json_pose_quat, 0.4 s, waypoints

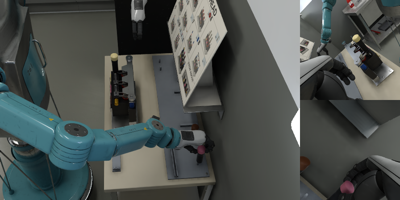R 689 -280 109, 38 0 -93, 93 -1 38, 21, tips 16 29 124, 24 66 125, 7 65 125. L 508 226 217, 0 0 -100, 0 100 0, 42, tips 15 -18 124, 24 -75 126, 7 -75 125. Base. Camera 447 -846 1075, 7 64 -77, 100 -9 2
{"right": {"position": [0.689, -0.280, 0.109], "rotation": [0.136, 0.699, 0.689, 0.136], "gripper": 0.021, "thumb": [0.016, 0.029, 0.124], "index": [0.024, 0.066, 0.125], "middle": [0.007, 0.065, 0.125]}, "left": {"position": [0.508, 0.226, 0.217], "rotation": [0.002, 0.002, 1.000, 0.000], "gripper": 0.042, "thumb": [0.015, -0.018, 0.124], "index": [0.024, -0.075, 0.126], "middle": [0.007, -0.075, 0.125]}, "base": [0.000, 0.000, 0.000]}

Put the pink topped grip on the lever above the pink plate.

{"right": {"position": [0.571, -0.189, 0.165], "rotation": [0.129, 0.708, 0.683, 0.125], "gripper": 0.006, "thumb": [0.017, 0.048, 0.118], "index": [0.023, 0.057, 0.122], "middle": [0.006, 0.055, 0.121]}, "left": {"position": [0.508, 0.226, 0.218], "thumb": [0.015, -0.019, 0.124]}}
